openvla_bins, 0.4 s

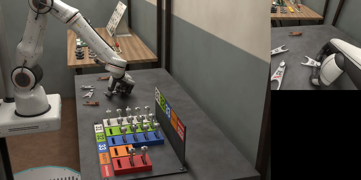R -116 24 1687, -33 76 57, 54 -34 77, 13, tips 24 41 155, 25 89 156, 9 62 105, -14 57 94, -30 55 84. Base. Camera 665, -2 -92 -38

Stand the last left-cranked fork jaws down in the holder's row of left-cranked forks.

128 128 128 128 128 128 15 128 128 128 128 126 128 128 128 128 128 128 128 128 128 128 128 128 128
